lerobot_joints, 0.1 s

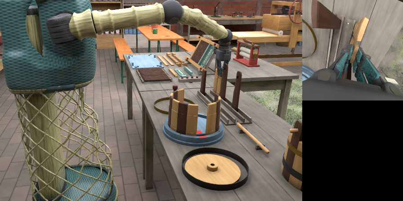R joints 101 -2 47 47 -50 -68 -57, 963 77 177, 0 0 -100, 100 8 0, 13. Torso joints 724. Base. Camera 329 -1619 666, 10 93 -36, 99 -11 1
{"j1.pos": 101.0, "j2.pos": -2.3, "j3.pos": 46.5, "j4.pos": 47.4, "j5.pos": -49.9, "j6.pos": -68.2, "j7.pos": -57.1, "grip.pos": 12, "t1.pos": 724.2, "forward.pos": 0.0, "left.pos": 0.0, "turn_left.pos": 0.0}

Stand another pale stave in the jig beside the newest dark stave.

{"j1.pos": 100.9, "j2.pos": -2.3, "j3.pos": 46.5, "j4.pos": 47.4, "j5.pos": -49.9, "j6.pos": -68.2, "j7.pos": -57.1, "grip.pos": 0, "t1.pos": 724.2, "forward.pos": 0.0, "left.pos": 0.0, "turn_left.pos": 0.0}
